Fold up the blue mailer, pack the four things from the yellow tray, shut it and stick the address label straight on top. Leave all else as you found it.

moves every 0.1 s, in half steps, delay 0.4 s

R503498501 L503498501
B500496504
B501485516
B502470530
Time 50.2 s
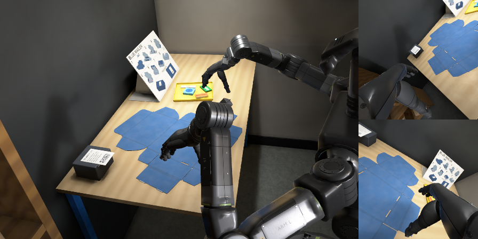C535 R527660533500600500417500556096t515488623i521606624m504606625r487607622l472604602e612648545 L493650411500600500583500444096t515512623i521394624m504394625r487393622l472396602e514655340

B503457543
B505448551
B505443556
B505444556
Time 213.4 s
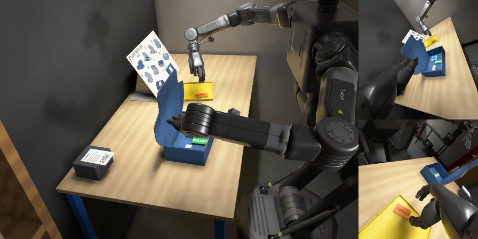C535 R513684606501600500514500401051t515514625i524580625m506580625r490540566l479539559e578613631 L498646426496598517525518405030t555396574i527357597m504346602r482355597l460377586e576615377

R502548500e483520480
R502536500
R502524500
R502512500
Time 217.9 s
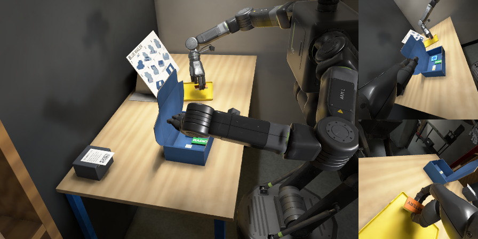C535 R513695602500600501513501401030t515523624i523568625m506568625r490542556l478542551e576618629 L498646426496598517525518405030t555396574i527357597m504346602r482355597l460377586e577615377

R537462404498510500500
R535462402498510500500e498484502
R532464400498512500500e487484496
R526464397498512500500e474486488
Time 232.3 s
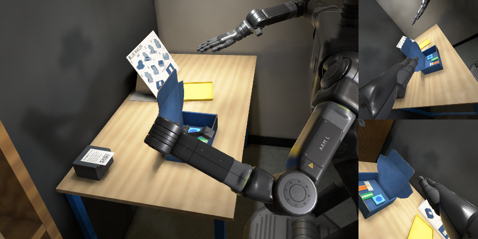C535 R535639559467594495407466488030t555604574i526644597m505654602r482645597l460623585e643601602 L485646414500598518505518402030t555396574i527357597m504346602r482355597l460377586e549634359

R500498500e499522498
Re499528496
Re496530495
Re496530495
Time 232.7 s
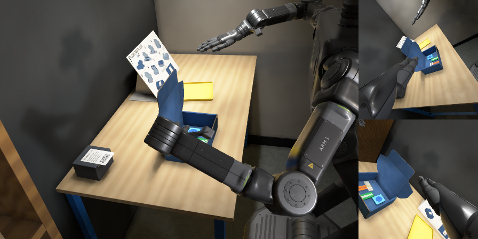C535 R535639559466594495407466488030t555604574i526644597m505654602r482645597l460623585e643605602 L485646414500598518505518402030t555396574i527357597m504346602r482355597l460377586e549634359

Re495538493
Re495544491
Re493556488
Re489566483
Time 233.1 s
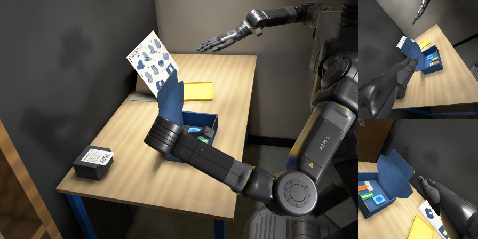C535 R535639559466594495407466488030t555604574i526644597m505654602r482645597l460623585e643610601 L485646414500598518505518402030t555396574i527357597m504346602r482355597l460377586e549633359

Re486568480
Re490546484
hold
hold
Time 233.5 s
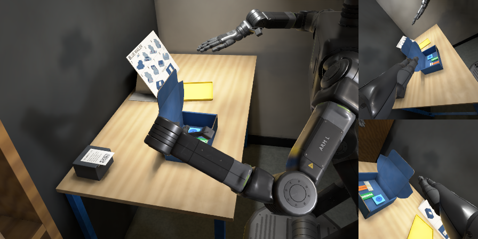C535 R535639559466594495407466488030t555604574i526644597m505654602r482645597l460623585e642619599 L485646414500598518505518402030t555396574i527357597m504346602r482355597l460377586e549634359

hold
hold
R514504497488504496500 L517504500504490488500
R527510492475506490500 L532512501508482476500
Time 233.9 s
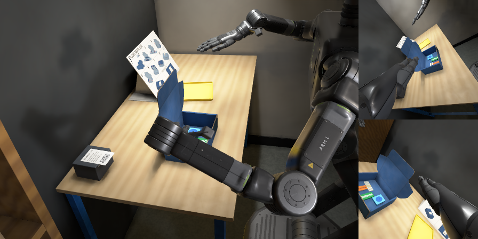C535 R535639559466594495407466488030t555604574i526644597m505654602r482645597l460623585e640629596 L485646414500598518505518402030t555396574i527357597m504346602r482355597l460377586e549633359

R534512489471508490500 L541514502509478471500
R533510490471508490500 L542512504508478469500
R531510491470508488500 L538510505508476469500
R528508494468508488500 L534508507508476469500
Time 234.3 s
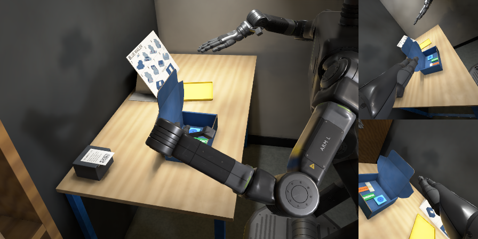C535 R536640559468594490406467491030t555604574i526644597m505654602r482645597l460623585e641628596 L487647414505598519510519402030t555396574i527357597m504346602r482355597l460377586e550634359

R524508495468508488500 L535508508508478469500e532514488
R521508494470508488500 L535508508510478469500
R521508494470508488500 L531506510510478471500
R521508494471508490500 L529504510509478471500
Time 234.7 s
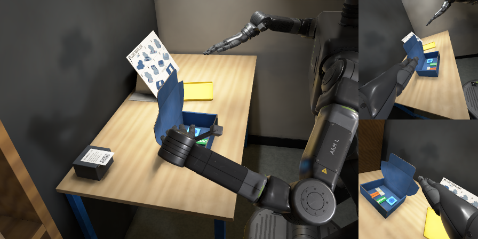C535 R543642556475592471403474503030t555604574i526644597m505654602r482645597l460623585e649626596 L496650415522594528531520407030t555396574i527357597m504346602r482355597l460377586e557636354

R518506498471508490500 L528502511508478469500
R516506498470508488500 L528502511508478469500
R515506499470508488500 L526500514510478469500
R514506497471508490500 L524500513510478469500
